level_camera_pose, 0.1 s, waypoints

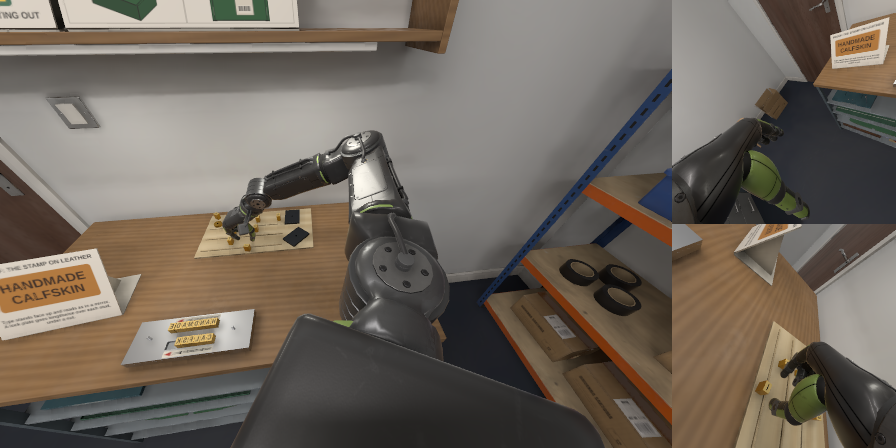R -302 532 517, 2 99 17, -100 0 9, 20, tips 15 22 125, 15 71 126, 6 44 74, -10 41 66, -21 39 60. L -429 212 -301, 0 100 0, 94 0 -34, 96, tips 15 12 123, 21 -106 124, 4 -106 125, -13 -107 122, -28 -104 102. Base. Head -70 42. Camera 596, 0 67 74, 100 0 0
R424633379502599517400500509020t500500500i500500500m500500500r500500500l500500500 L393553175500600500594500466096t500500500i500500500m500500500r500500500l500500500 B500500500 E500500

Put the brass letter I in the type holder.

R424640378502599517400500509006t500510500i500489500r500500499 E501500
